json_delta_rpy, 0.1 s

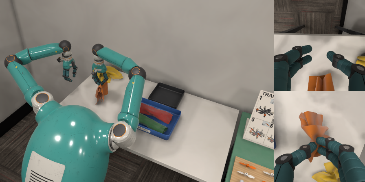R 475 120 147, 0 0 -100, -12 99 0, 0, tips 0 -14 145, 12 1 146, -12 3 146. L 460 324 126, 5 -3 -100, 100 -4 6, 29, tips 0 24 145, 12 -23 147, -12 -23 147. Base. Camera -632 -590 1163, 71 29 -64, 42 -91 5

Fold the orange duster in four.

{"right": {"position": {"x": 0.1, "y": -0.1, "z": 4.2}, "rotation": {"roll": 0.2, "pitch": -0.2, "yaw": -1.7}}, "left": {"position": {"x": 0.8, "y": -1.5, "z": 0.1}, "rotation": {"roll": -1.5, "pitch": -0.2, "yaw": 0.0}, "grip": 0.20, "thumb": {"thumb_x": 0.0, "thumb_y": -2.1, "thumb_z": -1.2}, "index": {"index_x": 0.0, "index_y": 2.2, "index_z": -1.0}, "middle": {"middle_x": 0.0, "middle_y": 2.0, "middle_z": -1.1}}}
